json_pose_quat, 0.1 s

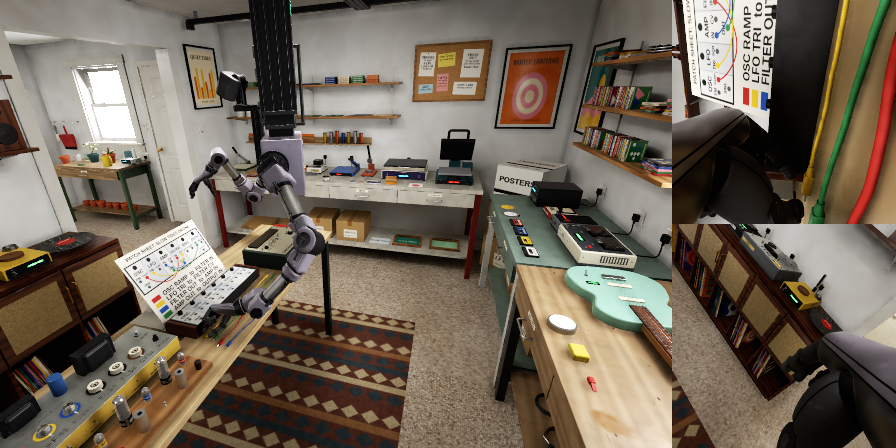R 459 -221 1172, 0 0 -100, 100 0 0, 96, tips 15 -12 123, 26 105 124, 5 106 125, -16 106 122, -40 102 103. L 320 490 847, 60 51 -61, -78 54 -31, 9, tips 15 -29 124, 22 -63 126, 5 -43 74, -11 -40 66, -27 -38 60. Base. Camera -82 1519 1678, -9 -92 -38, -99 11 -3
{"right": {"position": [0.459, -0.221, 1.172], "rotation": [0.001, 0.707, 0.707, 0.001], "gripper": 0.096, "thumb": [0.015, -0.012, 0.123], "index": [0.026, 0.105, 0.124], "middle": [0.005, 0.106, 0.125], "ring": [-0.016, 0.106, 0.122], "little": [-0.040, 0.102, 0.103]}, "left": {"position": [0.320, 0.490, 0.847], "rotation": [0.434, -0.473, 0.764, 0.069], "gripper": 0.009, "thumb": [0.015, -0.029, 0.124], "index": [0.022, -0.063, 0.126], "middle": [0.005, -0.043, 0.074], "ring": [-0.011, -0.040, 0.066], "little": [-0.027, -0.038, 0.060]}, "base": [0.000, 0.000, 0.000]}

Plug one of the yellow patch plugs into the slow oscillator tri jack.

{"left": {"position": [0.321, 0.490, 0.830], "rotation": [0.433, -0.480, 0.760, 0.072], "thumb": [0.014, -0.029, 0.124], "middle": [0.005, -0.043, 0.073], "ring": [-0.011, -0.040, 0.067]}}
